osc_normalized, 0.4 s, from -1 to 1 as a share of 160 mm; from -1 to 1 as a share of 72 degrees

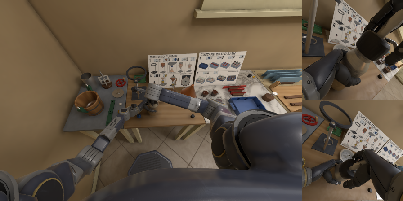R 475 -119 210, 0 0 -100, 91 -41 0, 87, tips 15 -4 124, 21 97 125, 4 98 125, -12 95 122, -27 95 107. L 471 -130 94, -28 -89 -35, -95 30 0, 65, tips 15 -7 124, 21 -85 125, 4 -88 125, -12 -90 122, -27 -90 109. Base. Head -13 57. Camera 102 -16 767, 53 -12 -84, -22 -98 0

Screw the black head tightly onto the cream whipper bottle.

[0.002, 0.002, 0.181, 0.000, -0.002, 0.123, -0.67, 0.001, 0.006, 0.001, 0.000, -0.008, 0.000, 0.000, -0.008, 0.000, 0.000, 0.000, 0.000, 0.000, 0.000, 0.000, 0.000, 0.000, 0.000, 0.000, 0.000, 0.000, -0.04, 0.000, 0.000, 0.000, 0.000, 0.000, 0.000, 0.000, 0.000, 0.000, 0.000, 0.000, 0.000, 0.000, 0.000, 0.000, 0.000, 0.000, 0.000, 0.000, 0.000]
